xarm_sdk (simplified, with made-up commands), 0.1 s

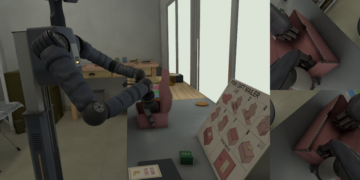R 487 -90 21, 22 -29 -93, 3 96 -29, 5, tips 16 41 123, 22 61 123, 5 61 124, -12 61 120, -28 62 109. L 478 119 28, 20 24 -95, -8 97 23, 14, tips 16 -35 123, 22 -64 125, 4 -64 124, -12 -62 121, -28 -61 109. Base. Camera 380 -1100 442, 3 97 -22, 100 -4 -6
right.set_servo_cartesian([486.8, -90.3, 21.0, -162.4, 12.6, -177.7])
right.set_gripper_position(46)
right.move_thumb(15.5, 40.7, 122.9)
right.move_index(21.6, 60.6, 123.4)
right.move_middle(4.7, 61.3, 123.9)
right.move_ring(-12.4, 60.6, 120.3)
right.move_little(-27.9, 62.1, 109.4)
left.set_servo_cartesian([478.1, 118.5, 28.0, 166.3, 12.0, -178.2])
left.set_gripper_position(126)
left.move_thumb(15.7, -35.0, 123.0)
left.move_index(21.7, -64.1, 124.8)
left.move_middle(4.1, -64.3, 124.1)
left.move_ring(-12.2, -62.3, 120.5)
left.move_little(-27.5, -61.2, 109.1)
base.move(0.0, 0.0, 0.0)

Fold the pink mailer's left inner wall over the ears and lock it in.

right.set_servo_cartesian([485.9, -92.5, 15.8, -161.5, 12.4, -177.7])
right.set_gripper_position(0)
right.move_thumb(18.2, 59.3, 115.1)
right.move_index(20.5, 48.2, 118.9)
right.move_middle(4.9, 53.6, 120.9)
right.move_ring(-12.0, 57.9, 119.4)
right.move_little(-27.8, 62.5, 109.4)
left.set_servo_cartesian([479.5, 119.1, 27.4, 166.5, 12.0, -178.1])
left.set_gripper_position(2)
left.move_thumb(18.2, -55.3, 115.3)
left.move_index(20.6, -51.1, 120.9)
left.move_middle(4.3, -56.0, 121.1)
left.move_ring(-11.8, -59.7, 119.6)
left.move_little(-27.4, -61.6, 108.9)
base.move(0.1, 0.0, 0.0)
